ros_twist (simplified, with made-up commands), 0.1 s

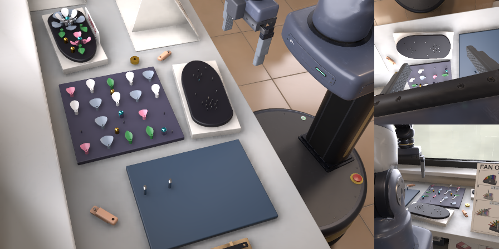R 397 37 232, 0 0 -100, 0 100 0, 110. Base. Camera 870 590 815, -35 -53 -77, -88 47 7

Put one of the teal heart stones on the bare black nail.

twist: {linear: {x: 0.003, y: -0.001, z: -0.001}, angular: {x: 0.00, y: 0.00, z: 0.00}}
gripper: {position: 0.110}
cmd_vel: {linear: {x: 0.020, y: 0.035}, angular: {z: 0.00}}
